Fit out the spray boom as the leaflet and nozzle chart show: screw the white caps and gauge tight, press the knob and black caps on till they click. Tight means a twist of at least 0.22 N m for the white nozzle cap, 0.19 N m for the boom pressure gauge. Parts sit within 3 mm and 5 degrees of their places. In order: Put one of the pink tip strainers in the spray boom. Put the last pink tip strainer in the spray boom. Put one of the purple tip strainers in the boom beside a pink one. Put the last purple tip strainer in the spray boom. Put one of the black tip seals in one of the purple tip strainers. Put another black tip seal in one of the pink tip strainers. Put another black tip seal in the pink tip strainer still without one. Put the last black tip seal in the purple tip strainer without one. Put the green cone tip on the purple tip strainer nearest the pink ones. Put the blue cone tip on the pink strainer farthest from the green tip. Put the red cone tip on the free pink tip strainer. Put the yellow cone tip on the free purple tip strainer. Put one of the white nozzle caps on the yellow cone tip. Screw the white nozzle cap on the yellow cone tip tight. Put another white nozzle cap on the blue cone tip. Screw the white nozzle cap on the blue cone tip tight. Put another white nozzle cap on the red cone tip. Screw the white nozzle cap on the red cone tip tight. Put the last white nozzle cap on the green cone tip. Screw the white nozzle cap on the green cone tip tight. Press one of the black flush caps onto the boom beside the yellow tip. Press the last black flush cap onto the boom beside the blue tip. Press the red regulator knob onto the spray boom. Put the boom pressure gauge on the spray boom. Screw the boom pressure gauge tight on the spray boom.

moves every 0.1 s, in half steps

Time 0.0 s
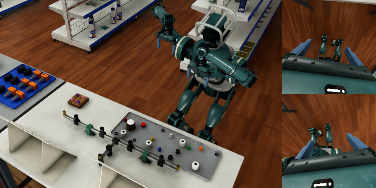C540 R542751658500600499425501566110e532715729 L586759585500600499424500565110e649739566

hold
R500498500 L500498500
R500490500e500490500 L500490500e500490500
R500480500e500480500 L500480500e500480500
R500472500e500470500 L500472500e500470500
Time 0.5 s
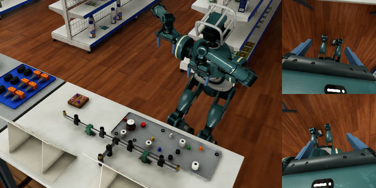C540 R542749658500600499425501566110e532713729 L586757585500600499424500565110e649737566

R500464500e500464500 L500464500e500464500
R500456500e502458499 L500454500e498458501
R500448500e501456498 L500448500e497454503
R500450500e501456498 L500450500e499454502
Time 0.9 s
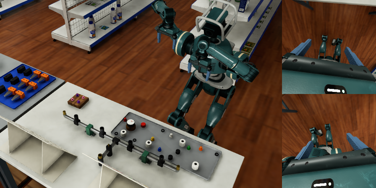C540 R542739658500600499425501566110e532704729 L586747585500600499424500565110e649728567

R500456500e500458500 L500456500e500456500
R500460500e500458500 L500460500e500458500
R500458500e500458500 L500460500e500458500
R500458500e500458500 L500458500e500458500
